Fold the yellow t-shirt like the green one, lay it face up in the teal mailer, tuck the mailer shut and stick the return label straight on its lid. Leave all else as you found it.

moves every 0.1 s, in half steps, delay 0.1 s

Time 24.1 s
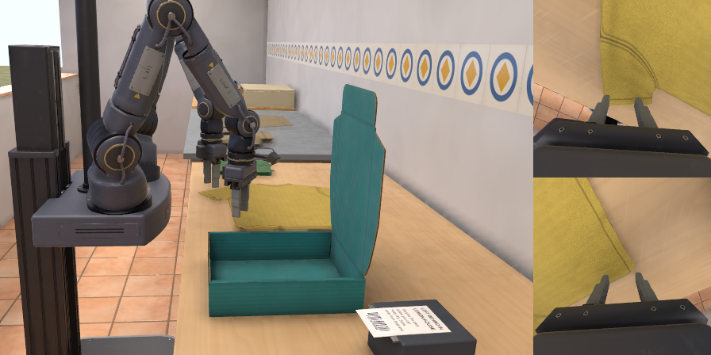C515 R487607568500600500466500406047e447485542 L461607637500600500555500417045e428482661

R497498497500536500500 L495498503500462500500
R497498495500536500500 L495498503500462500500
R495498495500538498500 L493498502500462500500
R495498495500538498496 L492498500500464498497
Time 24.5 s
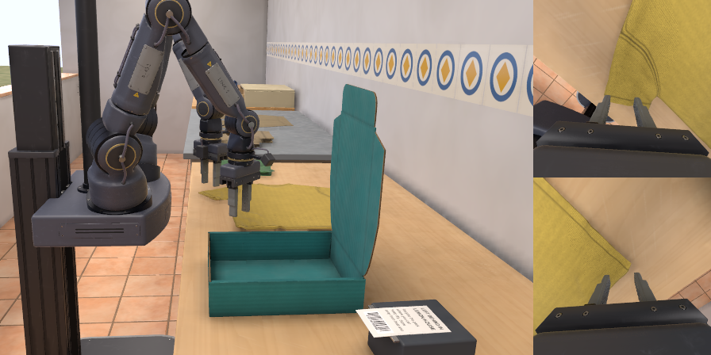C515 R486606567500600500442500418043e446485543 L460607637500600500576500435042e426481659

R495498495500536500500 L492498500500464498500
R495498495500536500500 L493498502500464500500
R495498495500538500500e498498500 L493498502500462500500
R495498495500536500497 L491498502500462500497
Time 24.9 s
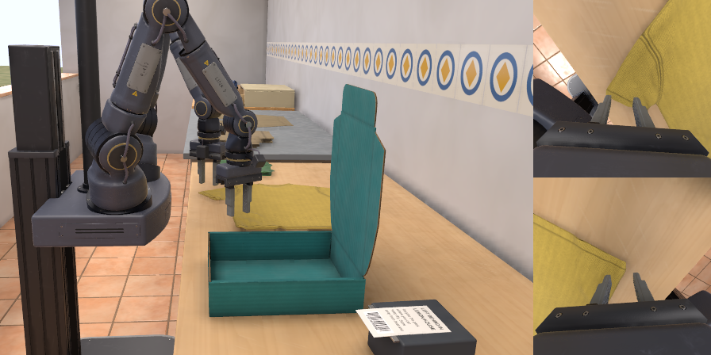C515 R485606566500600500419500441039e445484544 L459606637500600500592500462039e424480657

R496498493500536500500 L491498502500464500500
R495498495500536500500 L491498502500464500500
R495498495500538500500 L491498502500464500500
R496498493500538500496 L489500501500462500496
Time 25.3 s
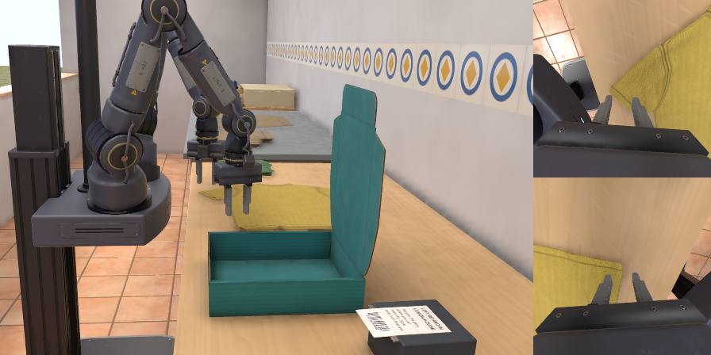C515 R485606564500600500406500465036e444483545 L457606638500600500599500488036e422480655

R496498491500538500500 L489500501500462500500
R494500492500534500500 L491498502500466500500
R495500495500522500500 L494498500500478500500
L496500501
